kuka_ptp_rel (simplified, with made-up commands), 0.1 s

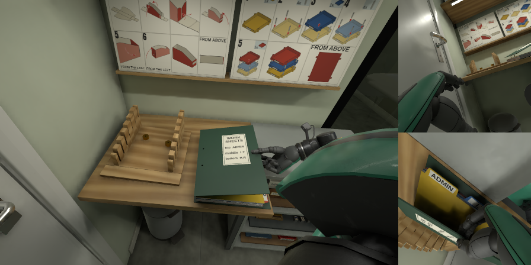R joints 67 110 -111 94 -2 51 -128, 310 -486 905, 69 72 5, 5 2 -100, 0, tips 16 38 124, 23 51 124, 8 52 124, -10 43 56, -22 41 51. L joints -48 14 15 105 133 -62 -110, 218 199 780, 44 -68 -59, -62 25 -75, 96, tips 15 12 123, 21 -106 124, 4 -106 125, -13 -107 122, -28 -104 102. Torso joints 289. Base. Head -38 36. Camera 104 -54 1354, 59 -49 -64, -61 -79 5

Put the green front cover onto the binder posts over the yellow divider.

R: PTP_REL {A1 0.04, A2 -0.06, A3 -0.19, A4 -0.03, A5 0.12, A6 -0.04, A7 -0.20}
